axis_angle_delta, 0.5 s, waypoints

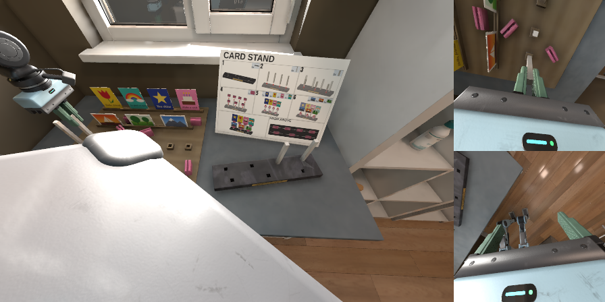R 375 -270 287, 1 1 -100, -1 -100 -1, 110. L 180 662 141, 0 0 -100, -81 -59 0, 11. Base. Head 38 54. Camera 191 45 481, 46 36 -81, 61 -79 0

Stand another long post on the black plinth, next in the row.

right position: 0.0 0.0 0.0
left position: 6.4 -12.3 7.3; rotation: -0.04 0.15 0.99 2.5; gripper: 0.0
base: 0.0 0.0 0.0
